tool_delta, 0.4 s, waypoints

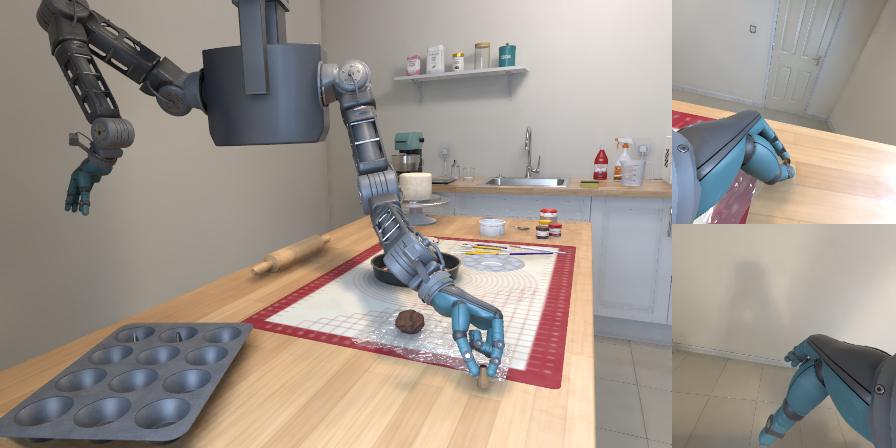R -657 165 1159, -21 96 -21, -71 0 70, 96, tips 15 -12 123, 21 106 124, 4 106 125, -13 107 122. L 205 354 643, -10 70 -70, -99 1 15, 1, tips 15 -36 125, 16 -59 126, 7 -45 64, -10 -42 58. Camera 387, -1 19 98, 100 4 0

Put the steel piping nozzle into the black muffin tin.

R500500500500500500500 L526545473494500506499t501491497i501509497m500500500r500501501
